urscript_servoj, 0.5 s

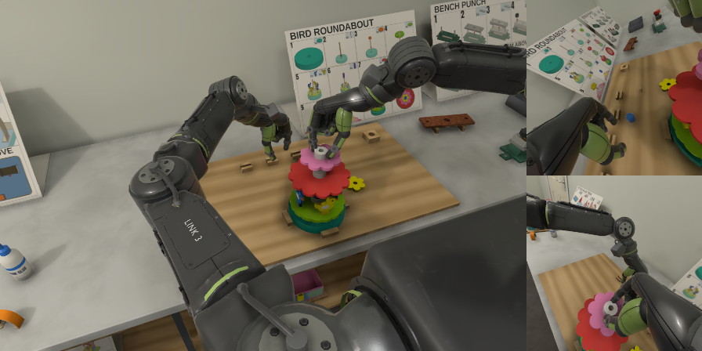R joints 91 39 -82 112 81 -58 53, 451 -7 196, -20 31 -93, 87 50 -2, 10, tips 16 28 125, 16 63 126, 6 43 68, -10 41 60, -22 40 55. L joints 80 17 -80 53 104 -60 -28, 609 26 82, -15 -9 -99, -50 86 0, 21, tips 15 -21 125, 15 -72 126, 6 -43 74, -10 -41 66, -22 -39 60. Torso joints 370. Base. Camera -38 265 641, 70 -21 -68, -32 -95 -4
servoj([1.5815, 0.6798, -1.4271, 1.9484, 1.4143, -1.0180, 0.9284]) # right
rq_move(228) # right
set_thumb([0.016, 0.028, 0.125]) # right
set_index([0.016, 0.063, 0.126]) # right
set_middle([0.006, 0.043, 0.068]) # right
set_ring([-0.010, 0.041, 0.060]) # right
set_little([-0.022, 0.040, 0.055]) # right
servoj([1.3960, 0.3008, -1.3962, 0.9310, 1.8092, -1.0514, -0.4929]) # left
rq_move(198) # left
set_thumb([0.015, -0.021, 0.125]) # left
set_index([0.015, -0.072, 0.126]) # left
set_middle([0.006, -0.043, 0.074]) # left
set_ring([-0.010, -0.041, 0.066]) # left
set_little([-0.022, -0.039, 0.060]) # left
set_torso([0.370])
set_base([0.000, 0.000, 0.0000])

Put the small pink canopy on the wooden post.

servoj([1.5182, 0.6816, -1.4556, 1.9584, 1.3370, -0.9734, 0.9407]) # right
rq_move(255) # right
set_thumb([0.016, 0.033, 0.124]) # right
set_index([0.016, 0.057, 0.124]) # right
set_little([-0.021, 0.040, 0.054]) # right
servoj([1.3960, 0.3012, -1.3962, 0.9318, 1.8091, -1.0513, -0.4925]) # left
rq_move(199) # left
set_middle([0.006, -0.043, 0.075]) # left
set_ring([-0.010, -0.041, 0.065]) # left
set_little([-0.021, -0.039, 0.059]) # left
